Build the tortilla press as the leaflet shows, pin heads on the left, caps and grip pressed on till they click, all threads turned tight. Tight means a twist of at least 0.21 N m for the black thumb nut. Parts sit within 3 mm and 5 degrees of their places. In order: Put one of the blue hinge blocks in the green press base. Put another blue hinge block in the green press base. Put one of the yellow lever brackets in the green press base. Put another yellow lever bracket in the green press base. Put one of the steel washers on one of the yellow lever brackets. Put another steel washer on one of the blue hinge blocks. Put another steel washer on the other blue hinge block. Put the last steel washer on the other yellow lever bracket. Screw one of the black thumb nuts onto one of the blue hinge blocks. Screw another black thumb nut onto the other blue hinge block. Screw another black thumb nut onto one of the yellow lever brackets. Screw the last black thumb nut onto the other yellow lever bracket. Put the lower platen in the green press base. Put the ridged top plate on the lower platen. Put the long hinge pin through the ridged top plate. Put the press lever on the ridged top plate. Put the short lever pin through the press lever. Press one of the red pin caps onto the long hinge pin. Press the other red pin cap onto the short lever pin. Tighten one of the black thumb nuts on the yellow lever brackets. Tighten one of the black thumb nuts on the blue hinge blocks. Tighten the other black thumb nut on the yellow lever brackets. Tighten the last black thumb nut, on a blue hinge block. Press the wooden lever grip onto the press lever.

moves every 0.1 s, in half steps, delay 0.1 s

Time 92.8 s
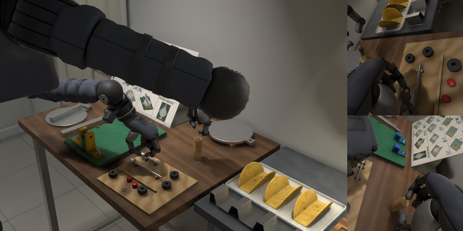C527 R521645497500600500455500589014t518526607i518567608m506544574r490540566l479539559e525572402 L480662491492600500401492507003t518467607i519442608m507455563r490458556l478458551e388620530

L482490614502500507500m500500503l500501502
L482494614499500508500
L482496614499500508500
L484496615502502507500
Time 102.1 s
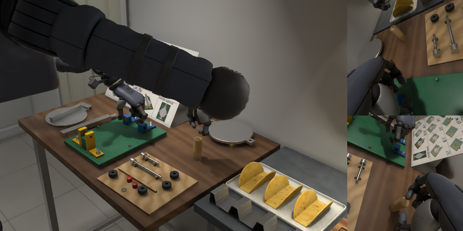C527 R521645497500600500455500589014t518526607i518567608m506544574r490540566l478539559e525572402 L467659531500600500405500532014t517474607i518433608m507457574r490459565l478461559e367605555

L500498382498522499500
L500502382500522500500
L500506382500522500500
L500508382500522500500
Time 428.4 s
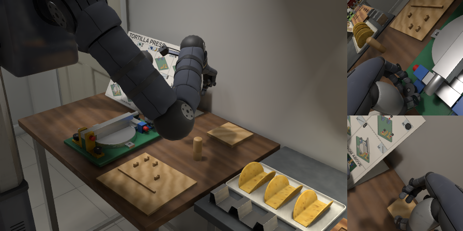C527 R524633539500600501539499592032t515523624i524570625m506570625r490540566l479539560e503605439 L483667554500600500454500589021t528471624i523429626m504439623r489457556l478458551e401599596

R531466462 L503474497501486498500t489512501m502485502r500502507l501502506
R531470462 L510450489504496495500t494504501m502496501r500501504l501500503
R531474464 L531442462513502479500t497499500l500500503
R530480466 L549448434525504462500m500502500r500500502l500500502
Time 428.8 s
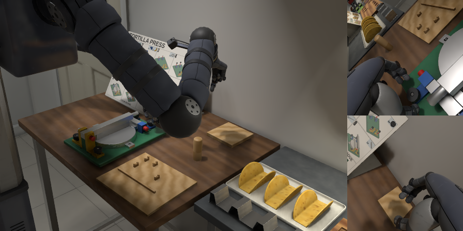C527 R531625531500600501539499592032t515523624i524570625m506570625r490540566l479539560e507600432 L483661552502600501446500584048t517485624i524422625m506421625r490459562l478460556e398598597

R524488470 L559460416531504451500
R518492478 L565472412531504449500t499500500r500500502
R508496488 L566482412529504449500r500500502l501500501
R503500497 L566488414529504449500l501500501
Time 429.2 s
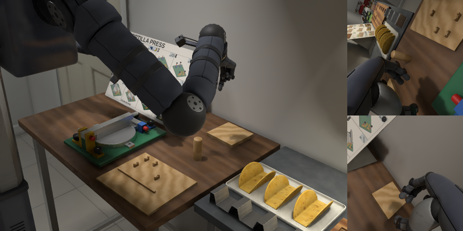C527 R536622524500600501539499592032t515523624i524570625m506570625r490540566l479539560e508596427 L496652537533592520448499586046t516483624i524422625m506423625r490459564l478460558e404601591

L565494416530504447500
L565500418530504447500r500501501
L558504426528504452500
L548510438524504457500
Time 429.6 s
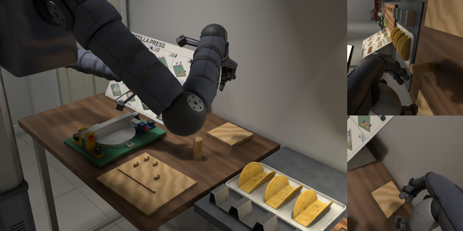C527 R536622524500600500539499592032t515523624i524570625m506570625r490540566l479539560e508595427 L512649520565567536451501587046t515484624i524422625m506423625r490459565l479461559e407613572

L536516455519504468500e497524425
L522520471513502479500e500512454
L510514489e501504477
L501506498503500497500e498502493
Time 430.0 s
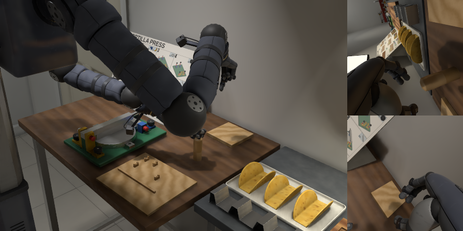C527 R536622524500600501539499592032t515523624i524570625m506570625r490540566l479539560e508595427 L521651509579544542453500588046t515484624i524422625m506423625r490460566l479461559e407618556

L500500500501500498500e498500499
hold
hold
L498512499
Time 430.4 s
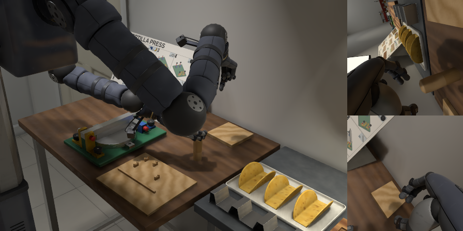C527 R536622524500600501539499592032t515523624i524570625m506570625r490540566l479539560e508595427 L521651509580542543453500588046t515484624i524422625m506423625r490460566l479461559e407618555

L497522501e500500500
L497530501500502500500e505498504
L499536502e506498500
L500540500e506498494
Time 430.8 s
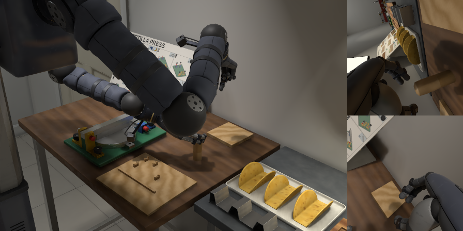C527 R536622524500600501539499592032t515523624i524570625m506570625r490540566l479539560e508595427 L521655509580542542453500588046t515484624i524422625m506423625r490460566l479461559e407618555

L501538498e507498492
L498530499e504500493
L498522499e503500497
hold
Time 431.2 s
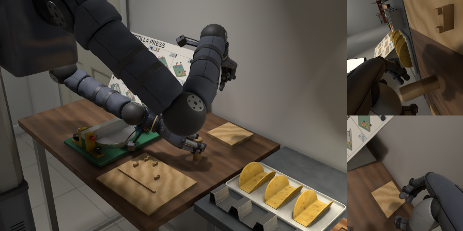C527 R536622524500600501539499592032t515523624i524570625m506570625r490540566l479539560e508595427 L521663509580542542454500589046t515484624i524422625m506423625r490460566l479461559e408618553

hold
hold
Lt500495500i500504500m500505500
hold
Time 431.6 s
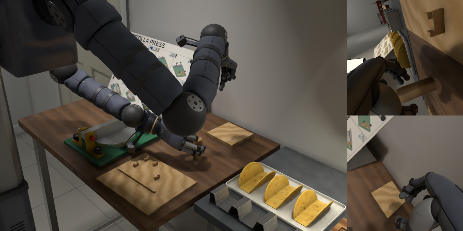C527 R536622524500600500539499592032t515523624i524570625m506570625r490540566l479539560e508595427 L521664509580542542454500589046t515483624i524422625m506423625r490460566l479461559e409618553

Li500505500m500505500
Lt500497500i500504500m500505500
Lt500497500i500504500m500505500
Lt500497500i500504500m500505500
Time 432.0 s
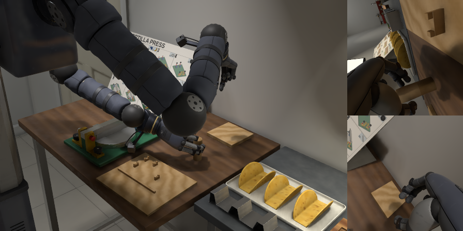C527 R536622524500600501539499592032t515523624i524570625m506570625r490540566l479539560e508595427 L521664509580542542454500589034t515478624i524428625m506429625r490460566l479461559e409618553

Lt500497500i500504500m500505500
Lt500496500i500504500m500505500
Li500504500m500505500
Lt500501500i500504500m500499500
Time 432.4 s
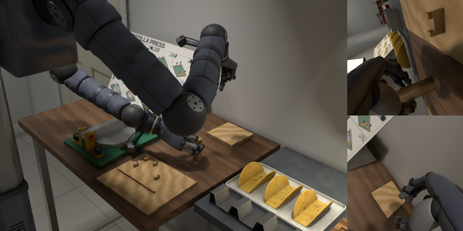C527 R536622524500600501539499592032t515523624i524570625m506570625r490540566l479539560e508595427 L521664509580542542454500589027t515476624i524433625m506434626r490460566l479461559e409618553

Li500504500
Lt500498500i499500500m500502499
Lt501490498i499502499m500506498r500500499
Lt501483496i499504498m500509497r500500497l500500497
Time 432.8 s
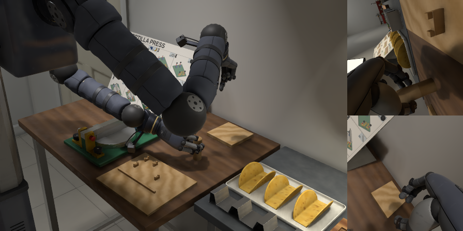C527 R536622524500600501539499592032t515523624i524570625m506570625r490540566l479539560e508595427 L521664509580542542454500589027t515477625i524435625m506434625r490460566l479461559e409618553

Lt501481495i499507498m500509497
Lm500510497r500500497l501500497
L499484502i499507498r500500497l501499498
L499452504t501484496m499510496l501499498
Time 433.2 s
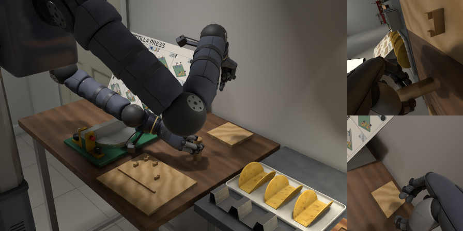C527 R536622524500600501539499592032t515523624i524570625m506570625r490540566l479539560e508595427 L521664509580542542454500589024t516474624i523435625m507435626r490460563l479460556e409618553

L493426516496498507500r500500497l500500498e523470571
L480418536489494522500r500499497l500500498e533450599
L468422553483492534500e532436607
L461434563476492543500r500499497l500499498e523430604
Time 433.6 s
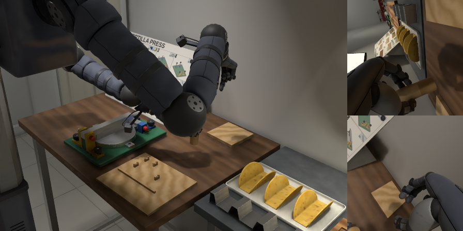C527 R536622524500600501539499592032t515523624i524570625m506570625r490540566l479539560e508595427 L518649514574552542451500587024t516474624i523435625m506435625r490460559l479460553e413612566

L456448570472490546500e512430599
L457462574470488547500e503430589
L456472576470488547500r500499499l500499499
L458480579468488546500
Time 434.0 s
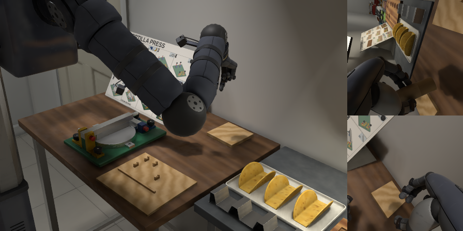C527 R536622524500600501539499592032t515523624i524570625m506570625r490540566l479539560e508595427 L508640528549581532445500583024t516474624i523435625m506435625r490459557l478459552e416598587

L457488581466488546500
L457496581466488546500t500483495r500498499
L457502581464488545500
L459510581465488543500
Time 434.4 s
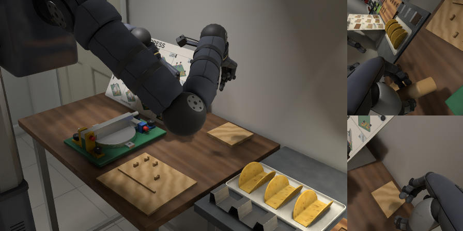C527 R536622524500600501539499592032t515523624i524570625m506570625r490540566l479539560e508595427 L497639544517598513438500579024t516474624i523435625m506435625r490457556l478458551e411585601

L459520579463488543500
L459532575463488543500
L461544569464490541500
L468556561465490535500
